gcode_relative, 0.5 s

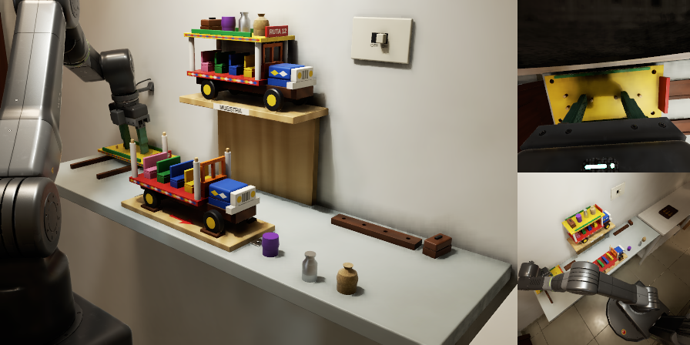R 591 405 836, 15 -1 -99, -3 -100 0, 63. Base. Camera -253 -732 1222, 73 61 -32, 64 -77 1

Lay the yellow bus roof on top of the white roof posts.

G91 G1 X0.3 Y0.3 Z-1.1 A0.2 B-0.3 C0.0 S22.8
